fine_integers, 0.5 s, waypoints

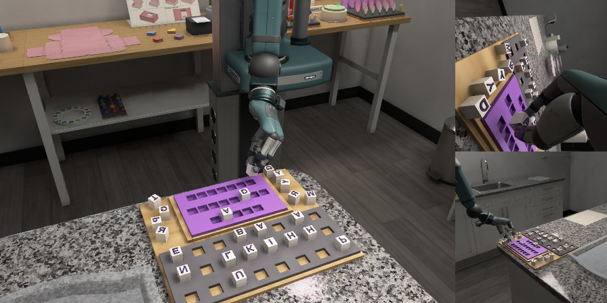R 483 -206 69, 20 -52 -83, 98 11 17, 7, tips 15 31 124, 16 61 126, 7 44 68. Base. Camera 1143 -484 561, -80 26 -54, 31 95 0
48307,-20589,6850,17712,18874,-3367,655,1510,3118,12429,1580,6127,12568,655,4419,6797,0,0,0

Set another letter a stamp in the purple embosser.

48269,-20647,5839,17755,18871,-3434,0,1574,3641,12325,1631,5701,12408,646,4409,6864,-5,0,-9
